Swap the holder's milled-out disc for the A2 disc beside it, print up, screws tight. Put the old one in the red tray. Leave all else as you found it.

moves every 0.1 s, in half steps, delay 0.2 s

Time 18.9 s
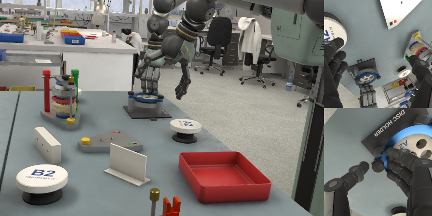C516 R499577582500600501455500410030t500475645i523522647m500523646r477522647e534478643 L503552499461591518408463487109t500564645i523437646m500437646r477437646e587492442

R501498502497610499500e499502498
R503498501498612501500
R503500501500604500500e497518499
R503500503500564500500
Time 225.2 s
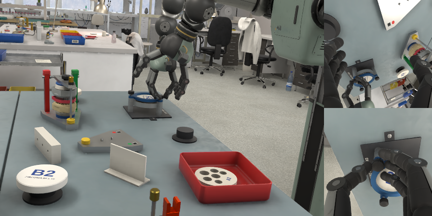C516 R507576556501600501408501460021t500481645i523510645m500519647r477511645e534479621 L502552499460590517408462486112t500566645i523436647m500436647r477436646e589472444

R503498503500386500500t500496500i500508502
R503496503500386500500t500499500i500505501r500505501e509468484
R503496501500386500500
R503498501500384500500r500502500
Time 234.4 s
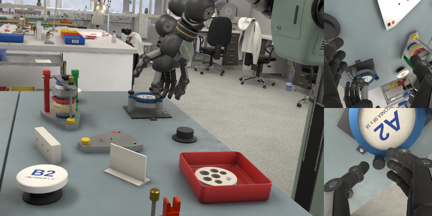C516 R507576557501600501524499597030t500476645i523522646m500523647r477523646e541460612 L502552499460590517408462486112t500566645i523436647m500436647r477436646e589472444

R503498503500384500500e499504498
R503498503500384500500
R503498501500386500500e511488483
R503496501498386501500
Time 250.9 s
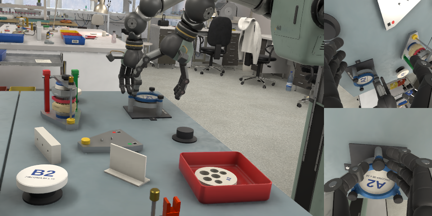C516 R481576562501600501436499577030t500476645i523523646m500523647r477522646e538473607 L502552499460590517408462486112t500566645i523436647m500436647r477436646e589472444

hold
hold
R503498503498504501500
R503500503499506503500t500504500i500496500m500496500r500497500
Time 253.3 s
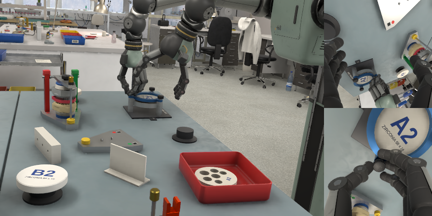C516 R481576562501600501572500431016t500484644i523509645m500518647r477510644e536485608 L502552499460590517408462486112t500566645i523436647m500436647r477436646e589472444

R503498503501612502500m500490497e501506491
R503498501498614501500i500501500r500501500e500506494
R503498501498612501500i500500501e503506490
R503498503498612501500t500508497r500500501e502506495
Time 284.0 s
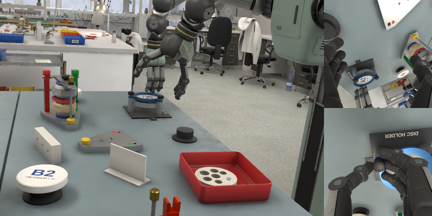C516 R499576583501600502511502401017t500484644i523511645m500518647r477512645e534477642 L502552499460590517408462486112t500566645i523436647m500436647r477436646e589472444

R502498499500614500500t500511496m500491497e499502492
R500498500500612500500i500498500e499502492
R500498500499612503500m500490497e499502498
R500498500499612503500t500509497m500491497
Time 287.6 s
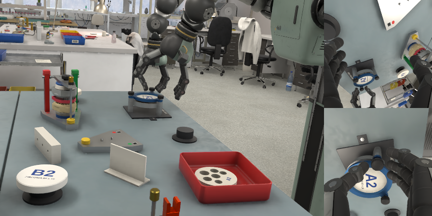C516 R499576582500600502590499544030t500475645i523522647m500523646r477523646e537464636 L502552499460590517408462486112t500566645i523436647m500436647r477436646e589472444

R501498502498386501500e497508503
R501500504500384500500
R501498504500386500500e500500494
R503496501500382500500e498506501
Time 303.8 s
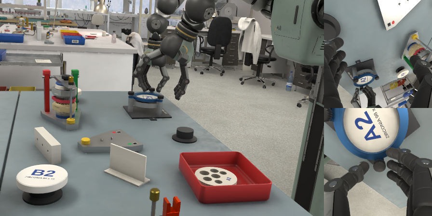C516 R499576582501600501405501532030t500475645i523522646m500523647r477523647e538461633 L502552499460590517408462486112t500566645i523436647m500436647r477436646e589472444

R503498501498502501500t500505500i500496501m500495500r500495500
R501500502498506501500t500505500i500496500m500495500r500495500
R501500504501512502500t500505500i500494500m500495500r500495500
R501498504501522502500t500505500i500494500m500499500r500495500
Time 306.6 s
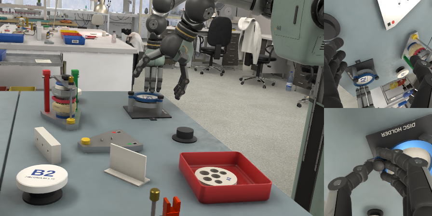C516 R499576583501600501489501401017t500483645i523511645m500518647r477510645e534478643 L502552499460590517408462486112t500566645i523436647m500436647r477436646e589472444

R502500499500616500500e500498494
R500500500498616501500
R501498502499616503500e498518505
R501500502498606501500e498512501
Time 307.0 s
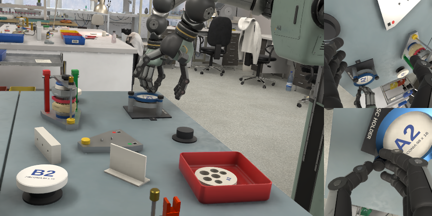C516 R499576582501600501417502444017t500483645i523511645m500518647r477510645e534479643 L502552499460590517408462486112t500566645i523436647m500436647r477436646e589472444

R501500502500566500500
R501498502500524500500
hold
hold
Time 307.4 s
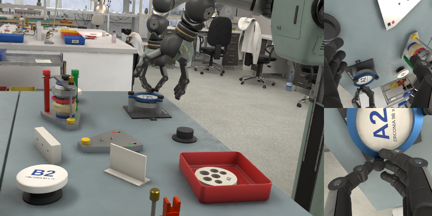C516 R499576582501600501400501502017t500483645i523511645m500518647r477510645e534480643 L502552499460590517408462486112t500566645i523436647m500436647r477436646e589472444

hold
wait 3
R501500502500498500500t500503499m500496499
R501500502500496500500t500499500m500500501
R501498502500488500500i500501500m500501500r500501500
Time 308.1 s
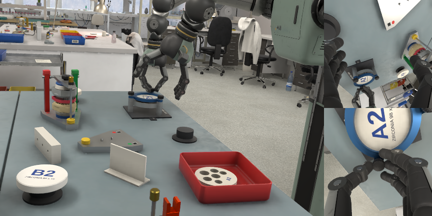C516 R499576582501600501400501502017t500483645i523511645m500518647r477510645e534480643 L502552499460590517408462486112t500566645i523436647m500436647r477436646e589472444

R503498501500478500500
R503500501500454500500t500499500i500502500m500501499r500502500
R503498501500430500500t500499500i500503500m500502500r500503500e501482487
R503498501500408500500t500495500i500507501m500505500r500507501
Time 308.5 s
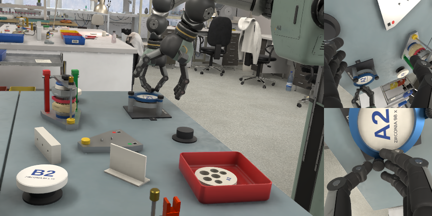C516 R499576582501600501402501482020t500481645i523512645m500519647r477511645e534479643 L502552499460590517408462486112t500566645i523436647m500436647r477436646e589472444

R503498501500394500500t500493500i500508501m500504500r500509501
R503498501500390500500i500507501r500508501e503478486
R503498501500386500500t500497500i500505501
R503498501500386500500i500503501r500503501e505470481
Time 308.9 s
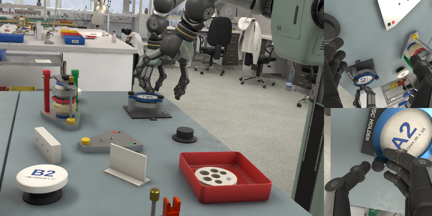C516 R499576582501600501440501420030t500476645i523519646m500523647r477519646e534474641 L502552499460590517408462486112t500566645i523436647m500436647r477436646e589472444

R503498501500384500500t500501500
R503498501500384500500
R503500503500386500500i500501500e502492489
R501498504500386500500e499504496
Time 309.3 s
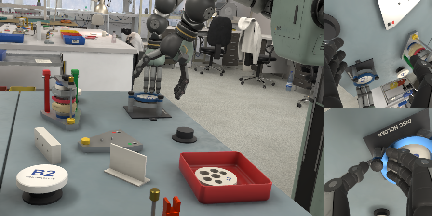C516 R499576582501600501521501402030t500475645i523522647m500523647r477522647e536468637 L502552499460590517408462486112t500566645i523436647m500436647r477436646e589472444

R501498504500384500500e499504496
R501498502500386500500e499504496
R503498501500386500500e498504494
R503498501500388500500e499504496
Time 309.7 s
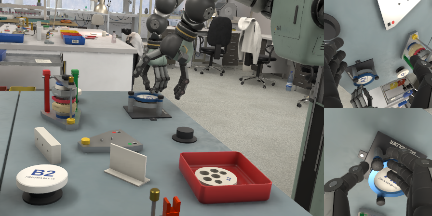C516 R499576582501600501588500453030t500476645i523522647m500523647r477522647e536467637 L502552499460590517408462486112t500566645i523436647m500436647r477436646e589472444

R503500501500386500500e499504496
R503500501501386502500e499504496
R503498501501386502500e500500496
R503498503500388500500e499504498
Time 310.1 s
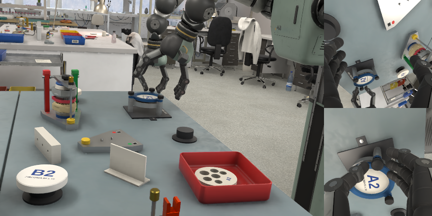C516 R499576582501600502594499535030t500476645i523523647m500523647r477522647e536468637 L502552499460590517408462486112t500566645i523436647m500436647r477436646e589472444

R503498501500386500500
R501498502500386500500e500498496
R501498504500386500500e497506499
R501498504500388500500e499502496
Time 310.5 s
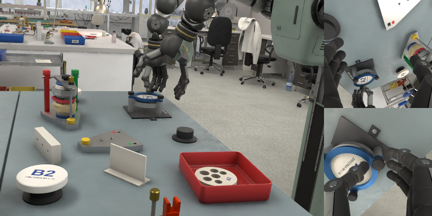C516 R499576582500600501525499597030t500476645i523523647m500523647r477522647e536467637 L502552499460590517408462486112t500566645i523436647m500436647r477436646e589472444

R503498501500386500500e499504496
R503498501500386500500
R503498501500384500500
R503498501500384500500
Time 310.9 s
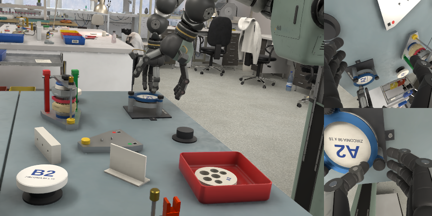C516 R499576582501600501444500583030t500476645i523523647m500523647r477522647e536466637 L502552499460590517408462486112t500566645i523436647m500436647r477436646e589472444

R503500503500394500500
R503498503498434501500
R501498502498476501500
hold
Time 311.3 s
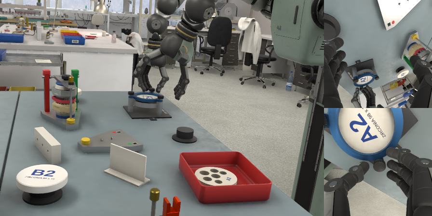C516 R499576582501600501407500536030t500476645i523523647m500523647r477522647e538461634 L502552499460590517408462486112t500566645i523436647m500436647r477436646e589472444

hold
R503498503500504500500t500502500i500498500m500497500r500497500
R503498503500506500500t500506500i500495500m500493500r500494500
R501498504500512500500i500491500
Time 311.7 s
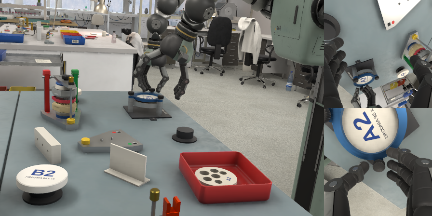C516 R499576582501600500406501535029t500476645i523522647m500523647r477522647e538461634 L502552499460590517408462486112t500566645i523436647m500436647r477436646e589472444

R500500504500522500500t500505500i500495500m500493500r500494500
R501500504500546500500t500505500i500495500m500499499r500494500
R503500503500570500500t500505500i500496500
R503498503500592500500t500510496i500495498m500492497r500495498
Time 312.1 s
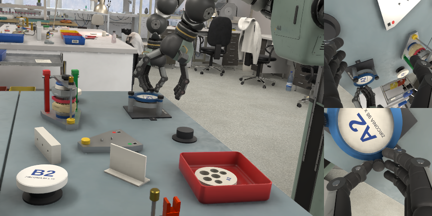C516 R498576582501600501415500553019t500481645i523516647m500518648r477515647e537463635 L502552499460590517408462486112t500566645i523436647m500436647r477436646e589472444

R501498502500606500500t500518491i500491496m500486495r500492496
R501500504500612500500t500521489i500490495m500483494r500491495
R501498504501616502500t500518491i500494497m500484495r500494497
R500498506501614502500t500518492i500496499m500483495r500496499
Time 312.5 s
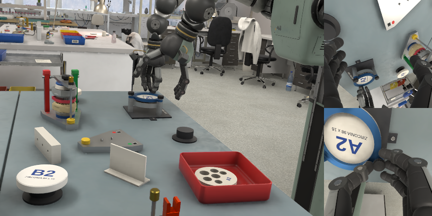C516 R499577582501600501475499597016t500485644i523507643m500518647r477507644e536469638 L502552499460590517408462486112t500566645i523436647m500436647r477436646e589472444

R502498506500614500500
R502498506498612501500t500517492r500499500
R503498507498612501500i500500501e496522506
R505498507500614500500t500515494i500501501m500483495r500501501
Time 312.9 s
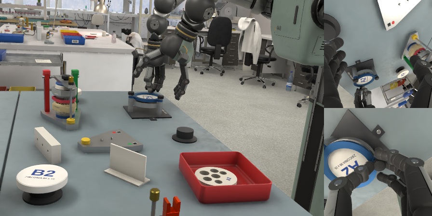C516 R498577582500600501556499583016t500485644i523503642m500519647r477503643e534475641 L502552499460590517408462486112t500566645i523436647m500436647r477436646e589472444

R505498507500616500500t500514494i500502501m500484495r500502501e497514499
R505498507500616500500t500513495m500485495e499504498
R505498507500614500500t500512495i500502501m500486495r500503501e500498494
R506498504498614501500t500511496i500502501m500487496e499504496
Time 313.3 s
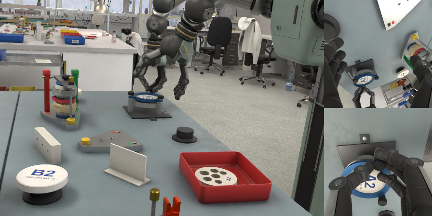C516 R498576582500600502599499512016t500485644i523505643m500518648r477505643e534478642 L502552499460590517408462486112t500566645i523436647m500436647r477436646e589472444

R505500509500614500500t500510496i500502501m500488496e499502498
R508500510500616500500m500489496e499504498
R508500510500614500500i500502500r500501500e499504498
R509500507499614498500m500490496e499504498
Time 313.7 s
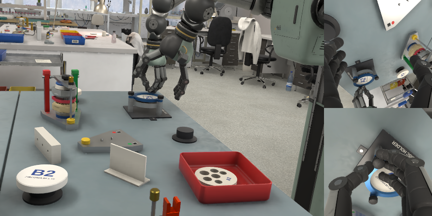C516 R497576582500600501574501432015t500484645i523507644m500517647r477507644e534478642 L502552499460590517408463486112t500566645i523436647m500436647r477436646e589472444

R510500505499614498500t500509496r500501500e499500492
R509498501500614500500t500510496m500488496e499502492
R504498500500612500500t500511495i500499500m500487496r500499500e499504498
R502500499498616501500t500513494m500486495e499504496
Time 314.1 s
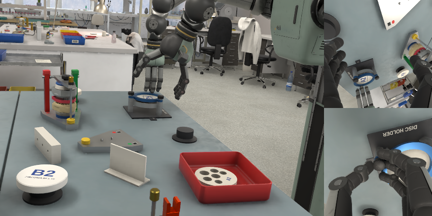C516 R499576583501600502487502401016t500484644i523508644m500518647r477508644e534477642 L502552499460590517408462486112t500566645i523436647m500436647r477436646e589472444

R502500499498616501500i500498499m500485495e499504496
R504498499498614501500r500498499e499506496
R505498496498612501500e499506496
R505498492498612501500t500512495i500499500r500499500
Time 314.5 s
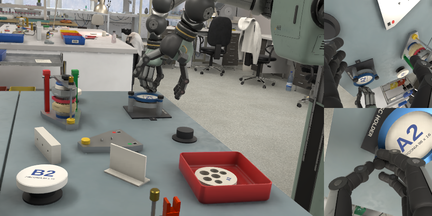C516 R498577584501600501416501446013t500486644i523506643m500517647r477506644e534478643 L502552500460590517408462486112t500566645i523436647m500436647r477436646e589472444

R505496490498606501500m500486495e497520497
R503496490498568501500i500501501e498512494
R498496490498524501500t500511496i500503501
hold
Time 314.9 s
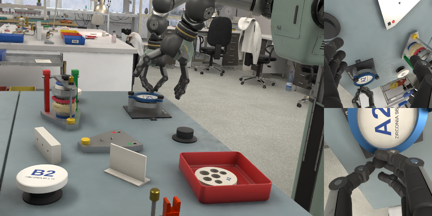C516 R499577584501600501400501502013t500486643i523503643m500517647r477506644e534481644 L502552499460590517408462486112t500566645i523436647m500436647r477436646e589472444

Rt500510496i500505502m500487495r500501500
Rt500507497i500504502m500490497
R498496490498504501500t500503499i500501500m500497499
R498496490498506501500t500499500i500500499m500501500
R499498492499506503500i500501500
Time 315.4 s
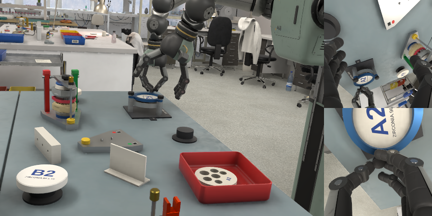C516 R499577584501600501400501504014t500486644i523504643m500517647r477506644e534481644 L502552499460590517408462486112t500566645i523436647m500436647r477436646e589472444

R499496492499504503500r500501500
R500486496t500501499i500502500m500501499r500502500
R499472498t500499499i500504500m500503499r500504500
R498452501t500495499i500511502m500506499r500510501e506460493
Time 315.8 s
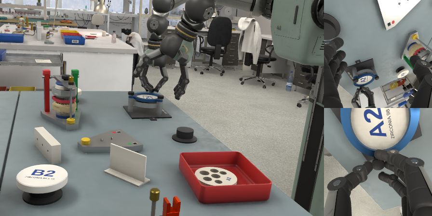C516 R499576583501600501400500508019t500482645i523504643m500518648r477507644e534481644 L502552499460590517408462486112t500566645i523436647m500436647r477436646e589472444

R502434506500498500500t500490500i500517503m500508500r500515502e511440496
R510420515500486504500t500487501i500519503m500510500r500517502e519430516
R521416531498472511500t500486501i500518502m500510500r500517502e529426542
R535430551499454520500t500486501i500516502m500511500r500515501e537438574
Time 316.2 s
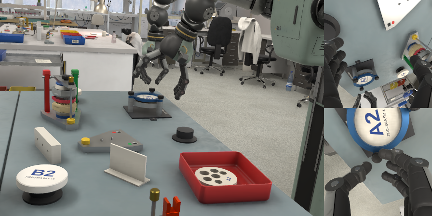C516 R498565583500600501400500507030t500477644i523516645m500525647r477518645e536469646 L502552499460590517408462486112t500566645i523436647m500436647r477436646e589472444

R545444566501440525500t500487500i500515501m500511500r500514500e547456598
R549454575505434528500t500487500i500514500m500512500r500513500e554468606
R551462575508436531500t500487500i500513500m500512500r500513500e559478602
R547468565512436532500t500487500i500512500m500512500r500512500e559486591
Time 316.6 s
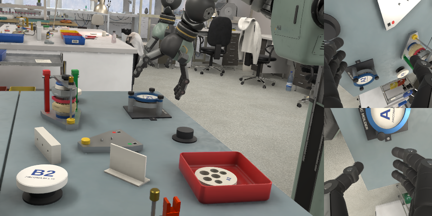C516 R506550597481598497409481464061t500460645i523537647m500539647r477537646e547458666 L502552499460590517408462486112t500566645i523436647m500436647r477436646e589472444

R541474555516438530500t500487500i500512500m500512500r500512500e554496578
R529480542514450525500t500487500i500512500m500512500r500512500e543502556
R519486527511466517500t500487500i500512500m500512500r500512500
R510494513507484508500t500486500i500512500m500512500r500512500
